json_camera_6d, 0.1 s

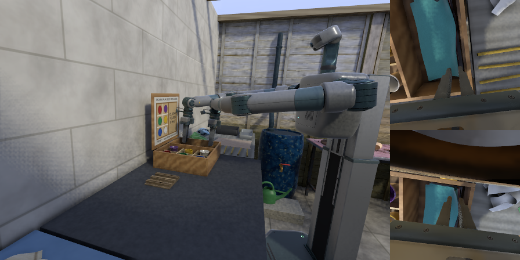R -70 71 1330, -12 97 21, 30 -16 94, 18. L 104 89 1279, -11 97 21, 30 -16 94, 18. Base. Camera 409, 4 -98 -19
{"right": {"position": [-0.070, 0.071, 1.330], "rotation": [-0.946, -0.173, 0.273, 0.301, -0.164, 0.939], "gripper": 0.018}, "left": {"position": [0.104, 0.089, 1.279], "rotation": [-0.947, -0.167, 0.273, 0.300, -0.165, 0.940], "gripper": 0.018}, "base": [0.000, 0.000, 0.000]}

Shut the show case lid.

{"right": {"position": [-0.068, 0.046, 1.325], "rotation": [-0.946, -0.173, 0.273, 0.301, -0.163, 0.940], "gripper": 0.018}, "left": {"position": [0.105, 0.064, 1.274], "rotation": [-0.948, -0.166, 0.272, 0.299, -0.165, 0.940], "gripper": 0.018}, "base": [0.000, 0.000, 0.000]}
